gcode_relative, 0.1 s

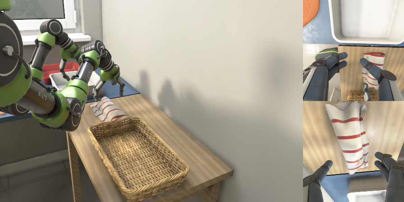R 598 214 902, 4 17 -98, -97 22 0, 102, tips 0 -60 146, 12 59 147, -12 59 147. L 513 398 954, 0 0 -100, 97 -25 0, 30, tips 0 24 146, 12 -23 147, -12 -23 147. Base. Camera 42 -697 1389, 60 67 -43, 76 -65 5

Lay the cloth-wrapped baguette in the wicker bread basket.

T1 G91 G1 X1.6 Y-0.7 Z-11.5 A0.0 B0.0 C1.1 S102.4
T2 G91 G1 X0.0 Y0.0 Z0.0 A0.0 B0.0 C0.0 S29.9
